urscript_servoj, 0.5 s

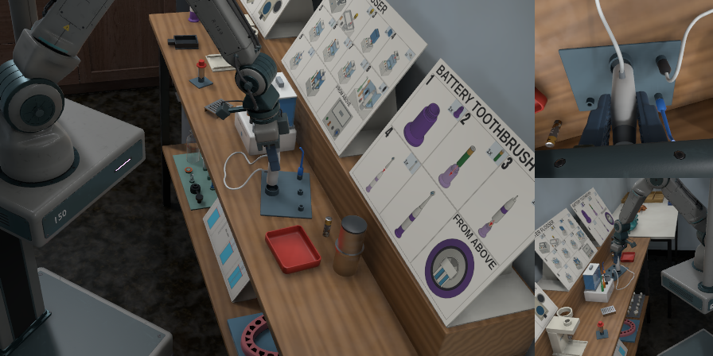R joints -62 34 -28 117 36 21 -21, 452 308 892, 22 12 -97, -48 88 0, 24. Torso joints 528. Base. Camera 942 -789 1811, -32 71 -63, 88 47 8
servoj([-1.0891, 0.5894, -0.4928, 2.0506, 0.6311, 0.3683, -0.3635])
rq_move(200)
set_torso([0.528])
set_base([0.000, 0.000, 0.0000])

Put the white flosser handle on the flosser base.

servoj([-1.1928, 0.4526, -0.4493, 2.0141, 0.4897, 0.5064, -0.5646])
rq_move(253)
set_base([0.000, 0.000, 0.0002])
